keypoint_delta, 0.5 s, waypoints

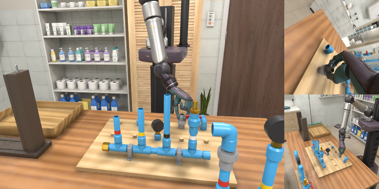R 174 422 838, -12 94 -33, 94 0 -33, 16, tips 15 29 125, 24 61 126, 6 59 125, -10 40 66, -21 39 59. Base. Camera 1243, -1 35 94, 100 3 0

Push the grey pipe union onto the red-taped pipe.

R494462495515499495485499505t501515495i499492498m500494497r500500495l501501495 B500500500
